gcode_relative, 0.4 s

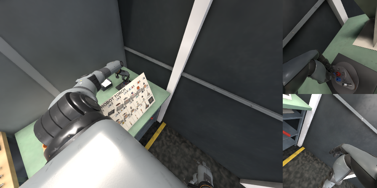R 294 -197 834, 1 1 -100, 100 0 1, 96, tips 17 -13 122, 29 106 123, 6 107 125, -18 107 121. L 545 621 880, -2 10 -99, -94 33 5, 0, tips 16 -37 124, 24 -50 125, 6 -55 125, -13 -41 61. Base. Head 40 52. Camera 109 48 1544, 48 40 -78, 64 -77 0

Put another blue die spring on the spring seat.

T2 G91 G1 X-4.3 Y-1.4 Z-1.3 A2.5 B-5.8 C0.0 S0.0
